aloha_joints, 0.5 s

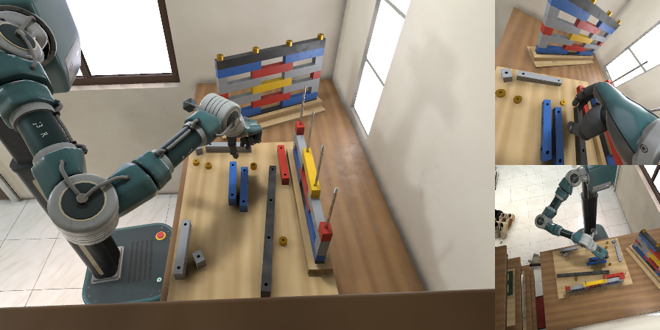R joints 41 56 -52 110 69 -56 -5, 499 -132 157, -1 3 -100, 65 76 1, 33, tips 15 22 124, 24 70 125, 6 71 126, -10 40 66, -22 39 59. Torso joints 769. Base. Camera 417 -797 743, 11 71 -70, 99 -17 -2
[0.709, 0.970, -0.911, 1.925, 1.201, -0.976, -0.093, 0.35, 0.015, 0.022, 0.124, 0.024, 0.070, 0.125, 0.006, 0.071, 0.126, -0.010, 0.040, 0.066, -0.022, 0.039, 0.059, 0.769, 0.000, 0.000, 0.000]

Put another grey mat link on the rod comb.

[0.794, 0.697, -1.037, 1.855, 1.217, -1.078, -0.327, 0.35, 0.015, 0.022, 0.124, 0.024, 0.070, 0.125, 0.006, 0.071, 0.126, -0.010, 0.040, 0.066, -0.021, 0.039, 0.059, 0.769, 0.000, 0.000, 0.000]
